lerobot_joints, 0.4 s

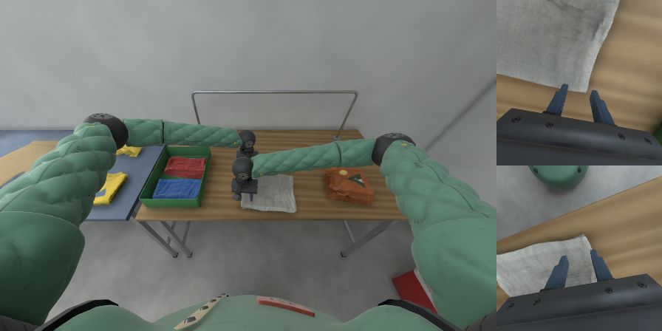R joints 74 28 -102 116 -112 82 -82, 575 11 53, -1 -4 -100, 11 99 -4, 42. L joints 81 26 -105 95 -100 70 -112, 756 2 52, -1 -4 -100, 7 100 -4, 42. Torso joints 771. Base. Head 0 46. Camera 147 1 730, 69 0 -73, 0 -100 0
{"right_j1.pos": 73.7, "right_j2.pos": 28.5, "right_j3.pos": -101.9, "right_j4.pos": 116.1, "right_j5.pos": -112.0, "right_j6.pos": 81.6, "right_j7.pos": -82.5, "right_grip.pos": 38, "left_j1.pos": 80.7, "left_j2.pos": 25.9, "left_j3.pos": -105.0, "left_j4.pos": 94.9, "left_j5.pos": -99.9, "left_j6.pos": 69.8, "left_j7.pos": -112.5, "left_grip.pos": 38, "t1.pos": 771.1, "forward.pos": 0.0, "left.pos": 0.0, "turn_left.pos": 0.0, "pan.pos": 0.0, "tilt.pos": 46.0}

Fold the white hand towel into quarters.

{"right_j1.pos": 73.7, "right_j2.pos": 27.7, "right_j3.pos": -102.0, "right_j4.pos": 115.5, "right_j5.pos": -111.8, "right_j6.pos": 81.6, "right_j7.pos": -83.3, "right_grip.pos": 38, "left_j1.pos": 80.5, "left_j2.pos": 25.9, "left_j3.pos": -105.0, "left_j4.pos": 94.8, "left_j5.pos": -100.1, "left_j6.pos": 69.4, "left_j7.pos": -113.8, "left_grip.pos": 38, "t1.pos": 771.1, "forward.pos": 0.1, "left.pos": 0.0, "turn_left.pos": 0.0, "pan.pos": 0.0, "tilt.pos": 46.0}
